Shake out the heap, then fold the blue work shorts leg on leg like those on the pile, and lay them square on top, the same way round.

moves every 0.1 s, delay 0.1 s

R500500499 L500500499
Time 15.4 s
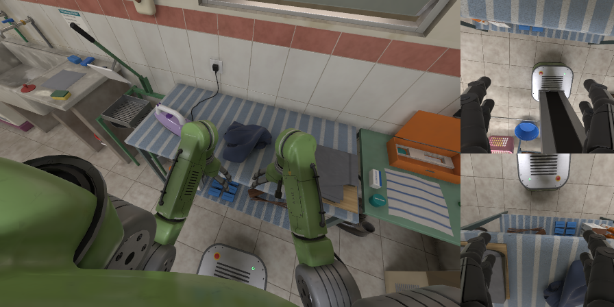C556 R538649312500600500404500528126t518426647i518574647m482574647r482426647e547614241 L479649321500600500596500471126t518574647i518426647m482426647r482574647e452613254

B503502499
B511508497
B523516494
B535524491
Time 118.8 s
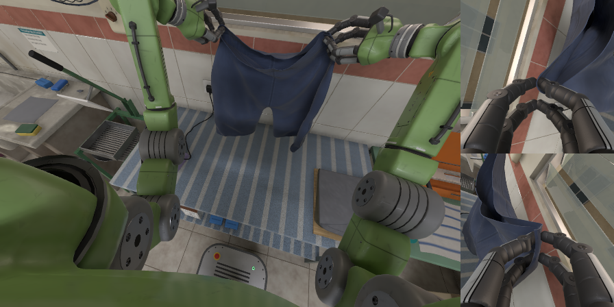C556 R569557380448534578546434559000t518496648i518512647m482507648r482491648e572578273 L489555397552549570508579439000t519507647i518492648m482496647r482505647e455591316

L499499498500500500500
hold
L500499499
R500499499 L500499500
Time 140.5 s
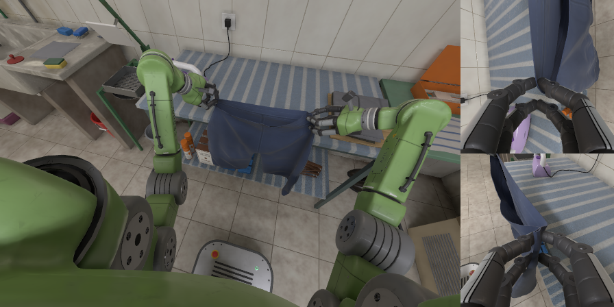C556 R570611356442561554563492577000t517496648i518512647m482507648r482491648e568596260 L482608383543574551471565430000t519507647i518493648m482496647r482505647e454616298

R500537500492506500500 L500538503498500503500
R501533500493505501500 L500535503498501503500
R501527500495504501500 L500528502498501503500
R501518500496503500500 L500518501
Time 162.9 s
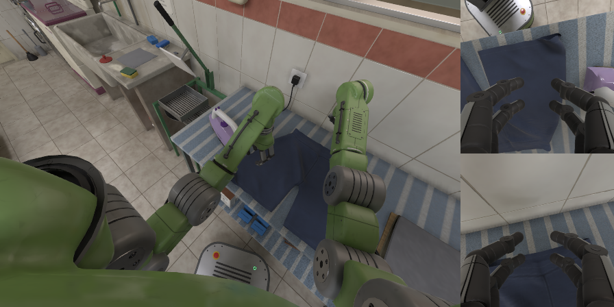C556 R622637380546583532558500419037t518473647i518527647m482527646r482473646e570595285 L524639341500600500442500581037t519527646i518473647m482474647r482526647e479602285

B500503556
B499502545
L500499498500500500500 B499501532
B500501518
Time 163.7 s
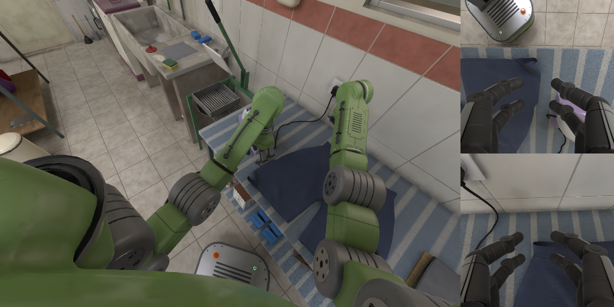C556 R622637380546583532558500419037t518473647i518527647m482527646r482473646e568595287 L524639341500600500442500581037t519527646i518473647m482474647r482526647e476602285

hold
R499505499 L499506499
R501514500 L500515499
R503525501 L501525498
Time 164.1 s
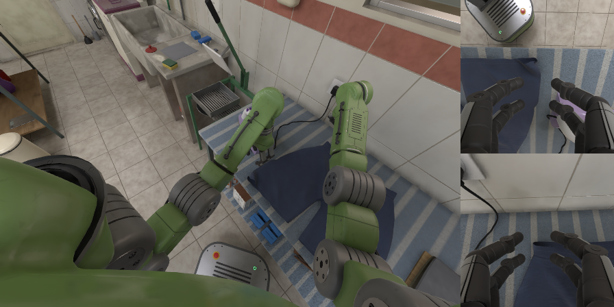C556 R622639380546583532558500419037t518473647i518527647m482527646r482473646e568595287 L524641341500600500442500582037t519527646i518473647m482474647r482526647e477602285

R504530503e502504502 L502532498e499519498
R504534503e503510504 L502536498e499510498
R504533502 L501536499
R504534501 L501535498
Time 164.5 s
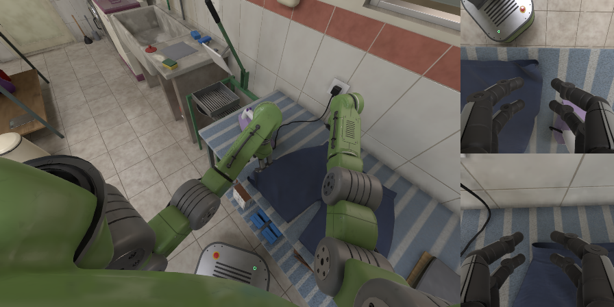C556 R623651381545583532558500419037t518473647i518527647m482527646r482473646e569598288 L525654340499600499442500581037t519527646i518473647m482474647r482526647e476608284

R504533502 L501535498
R503534502 L501535498
R503532502 L501534498
R503527502 L501528498
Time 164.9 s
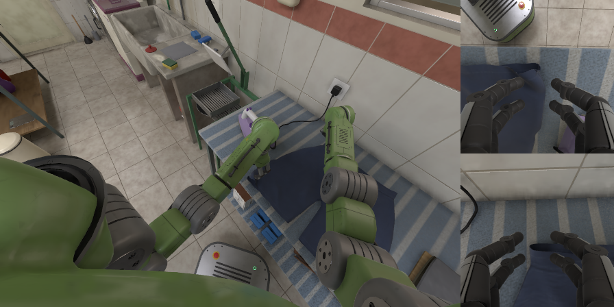C556 R625666383546583532558500418037t518473647i518527647m482527646r482473646e570602290 L525668340500600499442500581037t519527646i518473647m482474647r482526647e475615283

R502518501 L501520499
R500509500 L500510499
Le500513500
Le500511500
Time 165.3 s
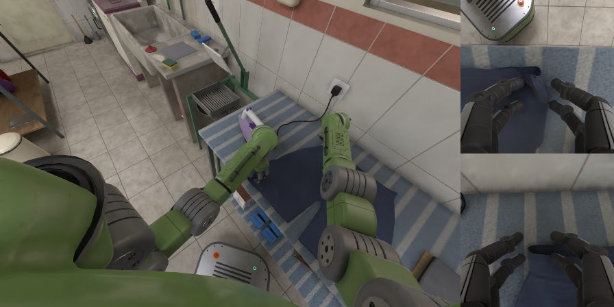C556 R626673383546583532558500419037t518473647i518527647m482527646r482473646e571603292 L526676340500600500442500582037t519527646i518473647m482474647r482526647e475619282

L499500499
hold
hold
R497502496 L500501499501499500500
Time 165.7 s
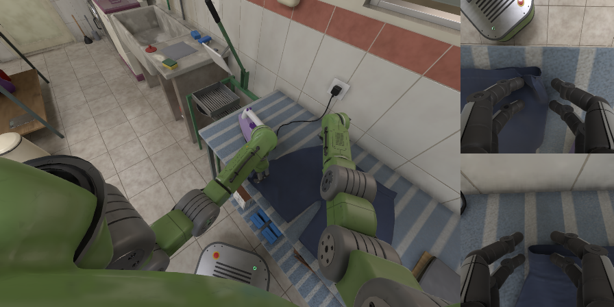C556 R626673383546583532558500419037t518473647i518527647m482527646r482473646e571603292 L526676340500600500442500581037t519527646i518473647m482474647r482526647e475621282

R494504494501499500500 L500502499
L499502499
hold
hold
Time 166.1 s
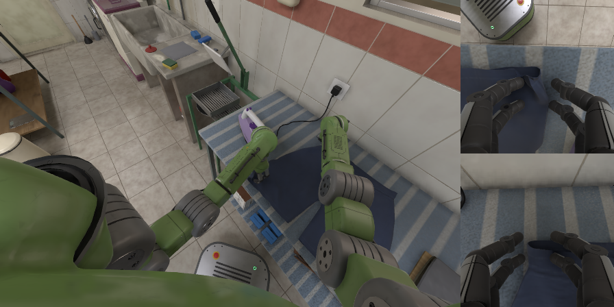C556 R625674382545583533559501419037t518473647i518527647m482527646r482473646e570606290 L526677340500600501441499581037t519527646i518473647m482474647r482526647e475621282

hold
R499500499 L500500500
R499500499 L500501499
R500501499 L499502499
R501501500 L499503499
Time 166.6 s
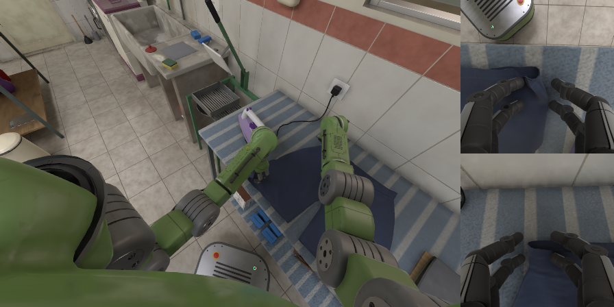C556 R625674382545583533559500419037t518473647i518527647m482527646r482473646e570605290 L526677340500600500441499581037t519527646i518473647m482474647r482526647e475621282

R501501500 L499503499
R501501500 L499503499
hold
Rm500500501 L499503500500500500500
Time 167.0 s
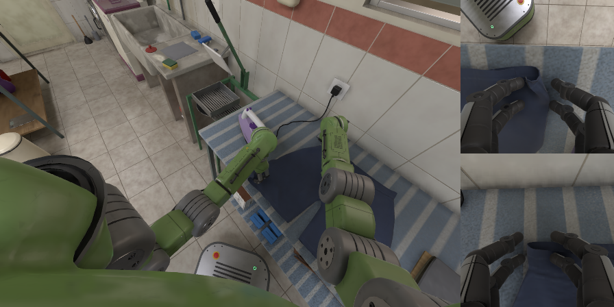C556 R626675383545583533559500419037t518473647i518527647m482526646r482473646e571605291 L526678340500600500441500581036t519527646i518474646m482474646r482526647e475622282

hold
Li500499501
R500501500
hold
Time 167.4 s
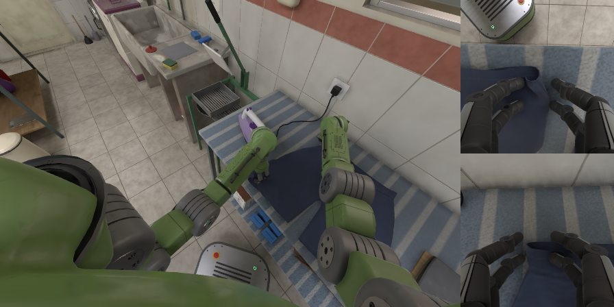C556 R626675383545583533559500419037t518473647i518527647m482526647r482473646e571605292 L527678340500600500441500581037t519527646i518474646m482474646r482526647e475622283

Li500499502
Rt500503500i500497500m500497500r500502500 Lt500498500i500501501m500502500r500497500
Rt500505500i500495500m500495500r500505500 L499502499t500496500i500504501m500504500r500495500
Ri500495500 Lt500496500m500505500r500495500
Rt500505500i500495500m500495500r500505500 Lt500496500i500504500r500495500
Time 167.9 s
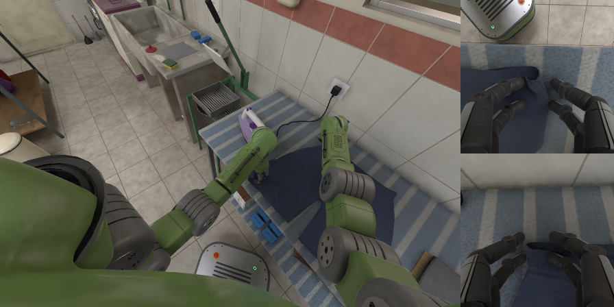C556 R626675383545583533559500419031t518477647i518524647m482524647r482476646e571605292 L527678340500600500441500581033t519524646i518475646m482476646r482524647e475622283

Rt500505500i500495500m500495500r500505500 Lt500496500i500505500m500505500r500495500
Rt500505500i500495500m500495500r500505500 Lt500496500m500505500r500495500
Rt500505500i500495500m500495500r500505500 Lt500496500i500500501r500495500
Rt500505500i500495500m500494500r500505500 Lt500496500i500499500m500505500r500495500
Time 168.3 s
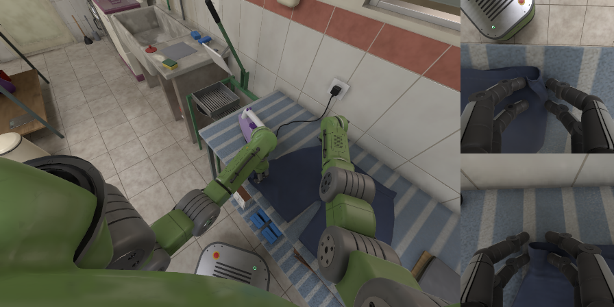C556 R626675383545583533559500419020t518483647i518518647m482522647r482481647e571605292 L527678340500600500441500581027t519519646i518476646m482481647r482519647e475622283

Rt500505500i500495500r500505500 Lt500496500m500505500r500494500
Rt500505500i500495500m500494500r500505500 Lt500496500m500505500r500494500
Rt500505500i500495500m500493499r500505500 Lt500496501m500505500r500494500
Rt500505500i500495500m500493499r500505500 Lt500496500i500499500m500506499r500493499
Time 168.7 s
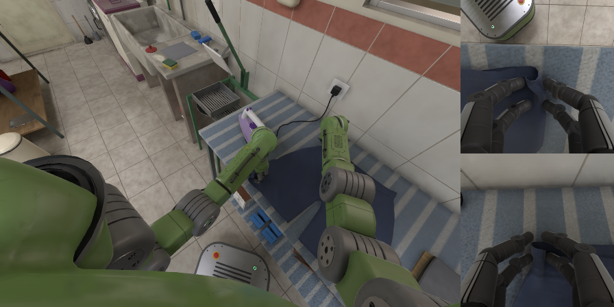C556 R626675383545583533559500419008t518489647i518513647m482519647r482486647e571605292 L526678340500600500441500581024t519514646i518474646m482484647r482515648e475622283

Rt500505500i500495500m500493499r500506500 Lt500495500m500506499r500492499
Rt500505500i500495500m500496499r500506500 Lt500495500m500507500r500497499
Rt500505500i500495500m500499499r500506499 Lt500495500m500506500
Rt500505500i500494500r500507500 Lt500495500i500499501m500506500
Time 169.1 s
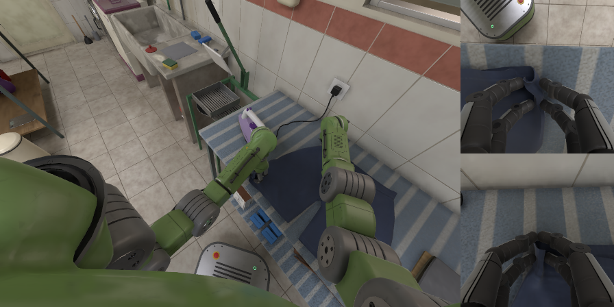C556 R626675383545583533559500419000t518494647i518508647m482517647r482491647e571605292 L526678340500600500441500581019t519509647i518474646m482489647r482512648e475622283

Rt500506499i500493499r500506499 Lt500495500m500507499
R499502500t500505499i500492499m500499500r500506500 Lt500495500m500507499
Rt500506497i500491496m500494498r500506497 Lt500495499m500507499
R499502499t500516491i500477487m500480492r500519489 Lt500495499m500507499
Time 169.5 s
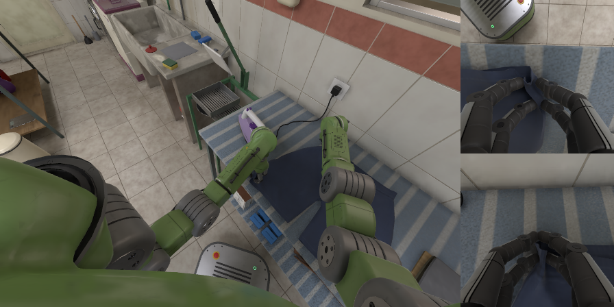C556 R626675383545583533559500419000t518495648i518507649m482518647r482496647e571605292 L526678340500600500441500581014t518504647i518474646m482493647r482513647e475622283

Rt500526484i500463475m500465482r500532478 L499504499t500494498i500507499m500509496r500491497
Rt500532477i500455464m500457473r500538468 Lt500484491i500525492m500525485r500474487
Rt500532478r500538469 L499503499t500475483i500539481m500538472r500460474
Lt500474480i500540478m500541467r500457469
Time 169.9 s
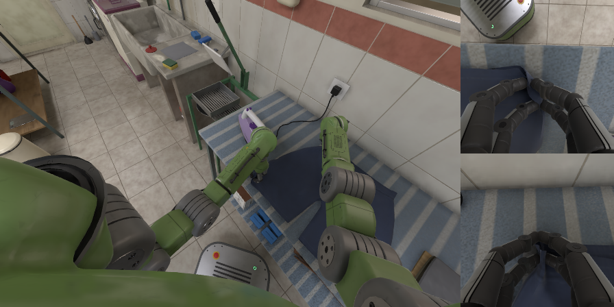C556 R626675383545583533559500419000t518497647i518506648m482515646r482498646e571605292 L526678341500600500441500581001t518497645i518480645m482496646r482512647e475622283

R500502500 Lt500476482i500537479m500540468r500457470
L499502498t500476482
R499501499
L499503499
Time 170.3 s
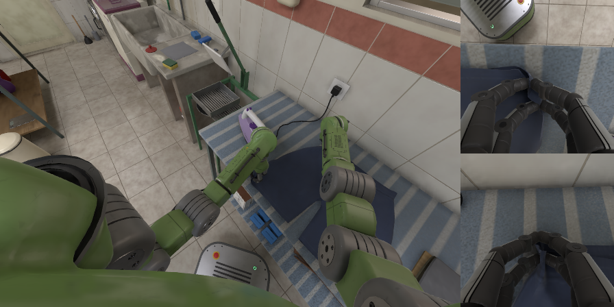C556 R626675383545583533559500419000t518498646i518506648m482515645r482498646e572605292 L527678340500600501441500581000t518497644i518481644m482497646r482511646e475622283

R499502499
R500502499
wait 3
L499504498
R500503500
L499503499
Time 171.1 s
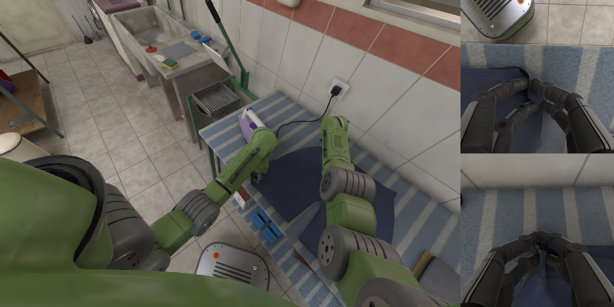C556 R626675383545583533559500419000t518498646i518506648m482515645r482498646e572605292 L527678341500600501441500581000t518497644i518481644m482497646r482511646e475622283

R499502499
hold
R500503499
hold
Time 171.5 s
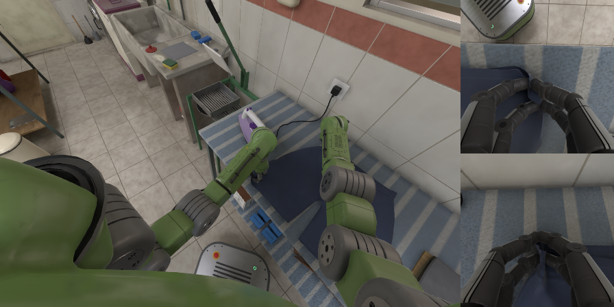C556 R626675384545583533559500419000t518498646i518506648m482515645r482498646e572605293 L526678341500600500441500581000t518497644i518481644m482497646r482511646e475622283

hold
hold
hold
hold
hold
hold
hold
hold
R500504499
hold
R500503499
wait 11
R501499497501500500500 L501499496500500500500
R502495495502500501500 L502493494500500499500
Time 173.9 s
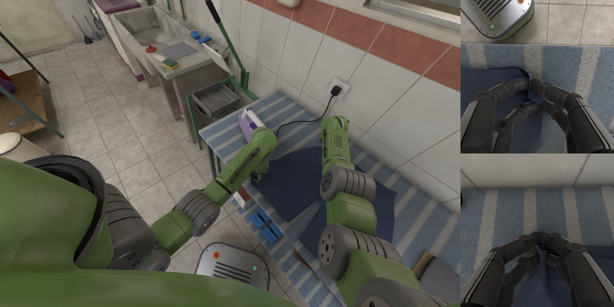C556 R627675384545583533559500419000t518498646i518506648m482515645r482498646e572604293 L527678341500600501441500581000t518497644i518481644m482497646r482511646e476622283

R505489492503500502500 L505486491500500498500
R506484490504501502500 L507480488500500498500
R507482488504501502500 L509477486500500498500
R507483488504500502500 L509477486500500498500
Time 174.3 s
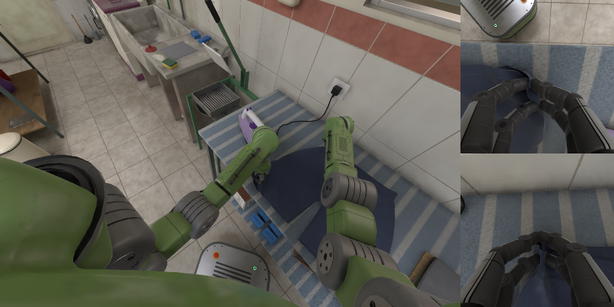C556 R628672380544583536558504419000t518498646i518506648m482515645r482498646e572606287 L528673337502600500441501581000t518497644i518481644m482497646r482511646e474620280

R508484488504500502500 L509479487500500497500
R508485488504500501500 L509480487
R508486488504500501500 L510480486500501498500
R508486488503500502500 L510480486500500498500
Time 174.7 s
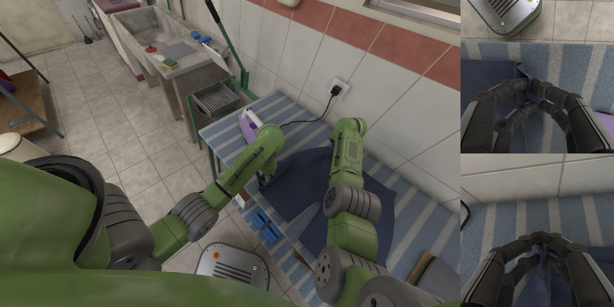C556 R631666376542581541558511419000t518498646i518506648m482515645r482498646e572608281 L532665332506600501441503581000t518497644i518481644m482497646r482511646e475617278

R508486488503500502500 L510480486500500497500
R509487487503500502500 L509480486
R508488486504500502500 L510480485500500498500
R509487486504501502500 L510480485500500498500
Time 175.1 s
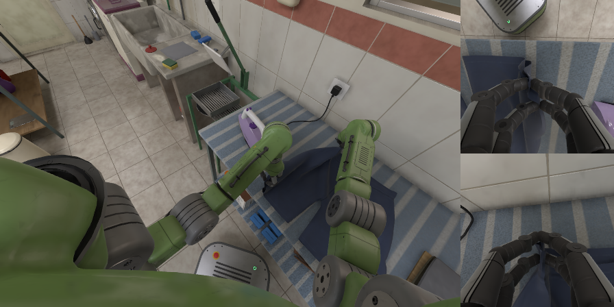C556 R635660372539581544558516420000t518498646i518506648m482515645r482498646e573609276 L537656326509600501442504581000t518497644i518481644m482497646r482511646e475614277

R509488487504501502500m500459474 L510481484500500497500
R509489487504500502500 L511481484501500497500
R509489486504500502500 L511482485502500497500
R509489485504500502500 L511482485501500497500e503497497
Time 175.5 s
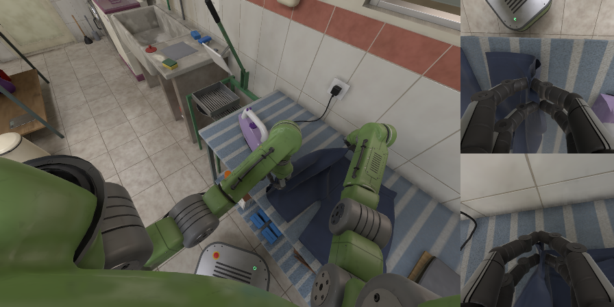C556 R639656367537579549557522421000t518498646i518506648m482515645r482498646e574610271 L542649320512599502442506581000t518497644i518481644m482497646r482511646e475611275

R509489485504500503500 L511482484501500497500e504499498
R510490485504500503500 L511482483501500498500e504497497
R510490485504500502500 L511482483501500498500e505496497
R510491485504500502500t500530479 L511483483501500498500e505496497
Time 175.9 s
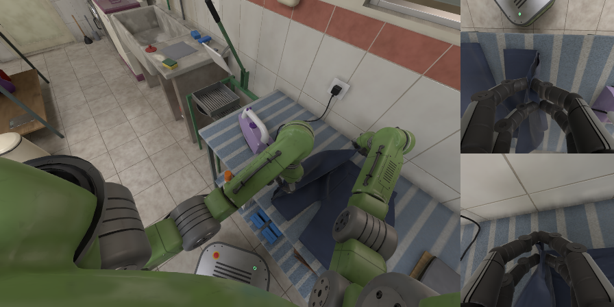C556 R643652361534577553556529422000t518498646i518507648m482515645r482498646e575610266 L547641314516599504442506581000t518497644i518481644m482497646r482511646e477609273

R510491485504501502500 L511484483501500497500e506498498
R510490485504501502500 L512483483501500497500e507497497
R510491484504500502500 L512483483501500498500e508496497
R510491484504500502500 L512483483501500498500e508495497
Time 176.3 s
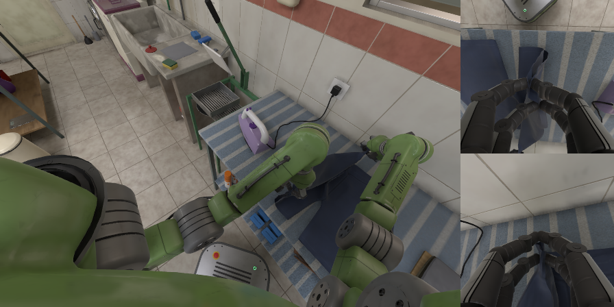C556 R647648355533575557554535423000t518498646i518506648m482515645r482498646e576611261 L552635308519598506442507581000t518497644i518481644m482497646r482511646e479608272

R510492484504500502500 L512484483501500498500e508496497
R510492485503500502500 L511484483501500497500e508496497
R508492487503500501500 L509486486
R505494490502500501500 L506490490
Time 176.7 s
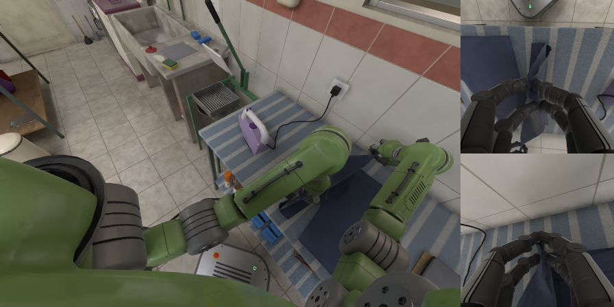C556 R651646349530573561553540426000t518498646i518506648m482515645r482498646e577611258 L557629301522597508442507581000t518497644i518481644m482497646r482511646e482607270

L502495494500500499500
R500498498
hold
L499499500
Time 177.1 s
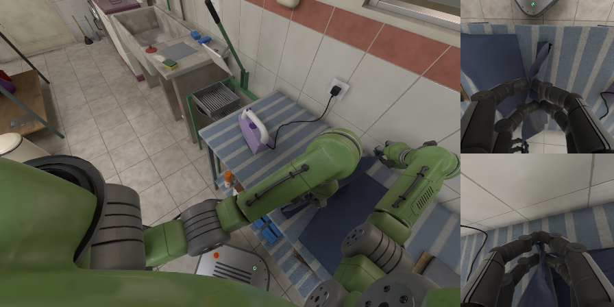C556 R653644347529572563553542426000t518498646i518506648m482515645r482498646e577611256 L559626298523597508442507581000t518497644i518481644m482497646r482511646e483605270

R499499499
hold
hold
hold
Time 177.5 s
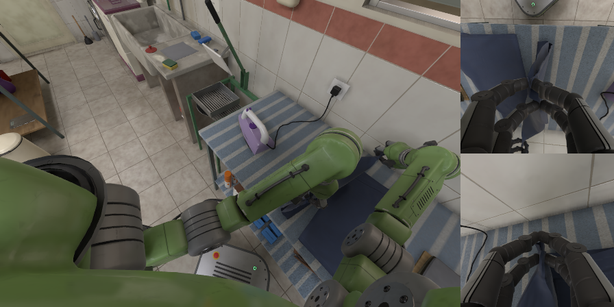C556 R653644346530572562553542426000t518498646i518506648m482515645r482498646e577611256 L559626298523597508442507581000t518497644i518481644m482497646r482511646e483605270

hold
R498499500 L498499500
R498499501 L497499501 B499499500
R498499501 L497499501 B498498500
R497499502 L497499501501500500500 B498497500
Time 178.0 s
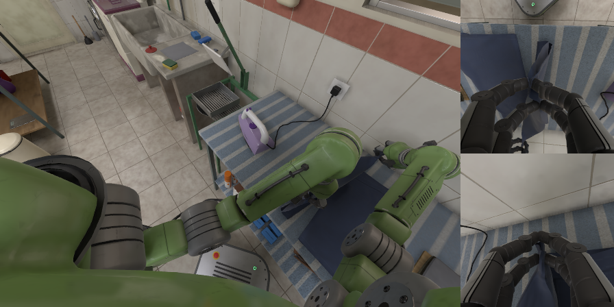C556 R653644347530572562553542426000t518498646i518506648m482515645r482498646e577611256 L559626299523597508442508581000t518497644i518481644m482497646r482511646e483605270

R497499502 L497499502 B498497500
R496499503 L496499503 B497496500
R495499504 L495499504 B496495500
R494498505 L495499504 B496495500
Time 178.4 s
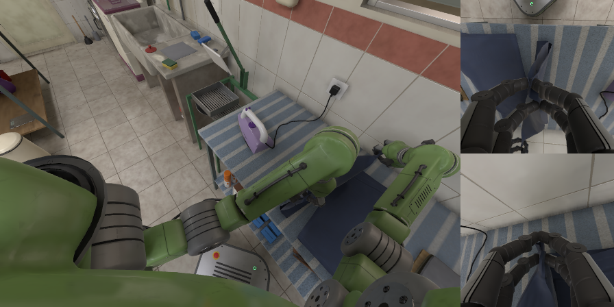C556 R652645348530572562553542426000t518498646i518506648m482515645r482498646e577611257 L558626300523597508442507581000t518497644i518481644m482497646r482511646e482606270

R494498505 L494499505 B496495500
R494499506 L494500506 B495494500
R494499506 L493500507 B494493500
R494498507 L493500506 B494492500
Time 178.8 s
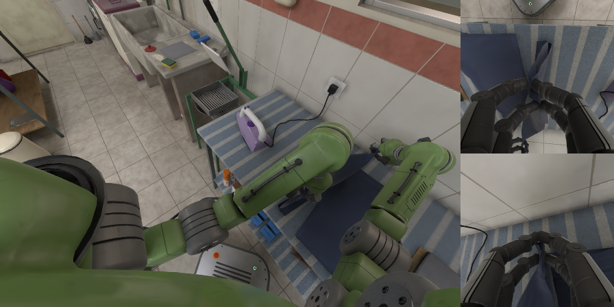C556 R650645350530572562553542426000t518498646i518506648m482515645r482498646e577611258 L557626302523597508442507581000t518497644i518481644m482497646r482511646e482606270

R493498507 L493499507 B494492500
R492498508 L492499508 B493491500
R492499509 L492499509 B493491500
R492498509 L491499509 B493490500
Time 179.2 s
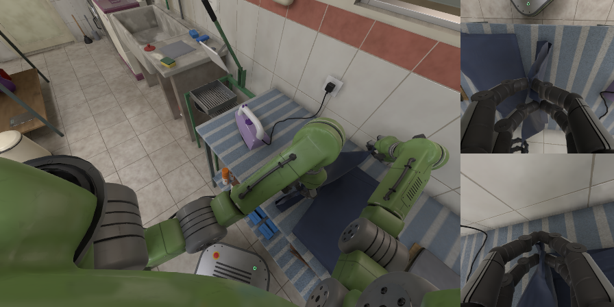C556 R648645354529572562553542426000t518498646i518506648m482515645r482498646e576611259 L554626306523597508442507581000t518497644i518481644m482497646r482511646e480606271

R491499509 L491499510 B492490500
R491499510 L491499510 B491489500
R491499511 L490499510 B491489500
R490498511 L490499510 B491488500
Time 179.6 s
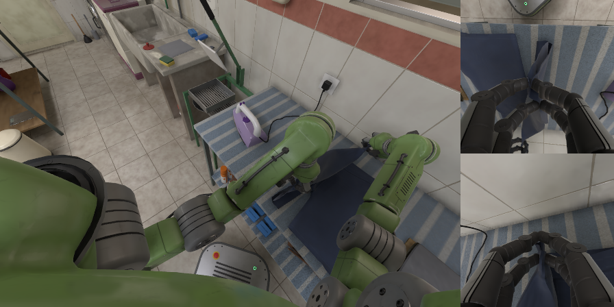C556 R645645358529572562553542426000t518498646i518506648m482515645r482498646e576610261 L551626310523597508442507581000t518497644i518481644m482497646r482511646e479606272

R490499511 L490499512 B491488500
R489499512 L490499512 B490488500
R490498512 L489499512 B490488500
R489498512 L489499512 B490487500
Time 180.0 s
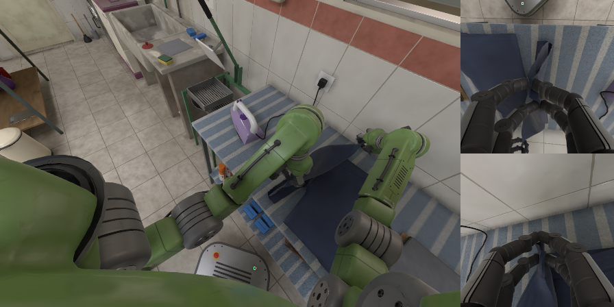C556 R641645363530572562553542426000t518498646i518506648m482515645r482498646e575610264 L548626315523597508442507581000t518497644i518481644m482497646r482511646e478606274

R488498512 L488499512 B490486500
R489499513 L489499513 B489486500
R489499514 L489500513 B489486500
R489499513 L488499514 B489486500
